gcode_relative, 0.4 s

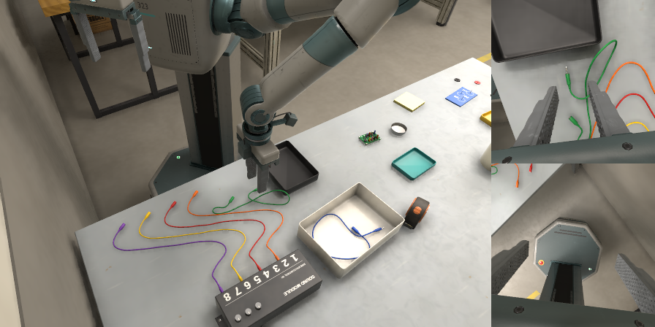R 361 7 331, 0 0 -100, 0 -100 0, 128. L 398 368 53, -1 1 -100, 68 74 0, 45. Camera 973 540 793, -63 -22 -74, -32 95 -1

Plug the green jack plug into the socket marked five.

T1 G91 G1 X0.0 Y0.1 Z0.0
T2 G91 G1 X-3.6 Y-1.6 Z-12.1 A-0.4 B-0.6 C0.0 S15.5
